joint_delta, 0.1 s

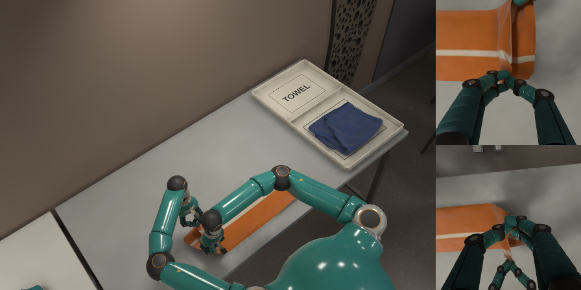R joints 123 10 -73 79 88 -92 4, 415 182 887, 10 0 -100, -1 100 0, 0, tips 0 -1 142, 12 2 144, -12 7 146. L joints 107 59 -70 82 -77 97 139, 544 183 883, -20 -6 -98, -2 100 -5, 0, tips 0 4 143, 12 -7 145, -12 -4 144. Torso joints 384. Base. Camera -245 495 2367, 55 -32 -77, -57 -82 -7

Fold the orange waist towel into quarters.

R500491498489497502498500t500505498i500496499m500491496 L485511502506497487489500t500494497i500507497m500503498 B500500500
